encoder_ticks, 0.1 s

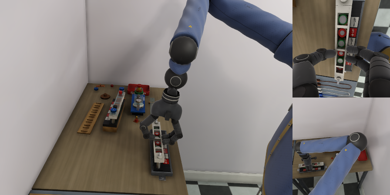R joints 111 18 -110 131 -66 -1 -8, 543 33 63, 11 7 -99, -87 -48 -13, 27, tips 0 -26 159, 15 23 160, -15 23 160. Torso joints 591. Base. Camera 265 726 611, 40 -80 -45, -87 -48 8
3311,2253,796,3535,1297,2040,1952,27,0,-26,159,15,23,160,-15,23,160,591,0,0,2048

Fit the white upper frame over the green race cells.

3308,2253,794,3535,1297,2036,1951,12,0,-21,156,15,19,159,-15,20,159,591,0,0,2048
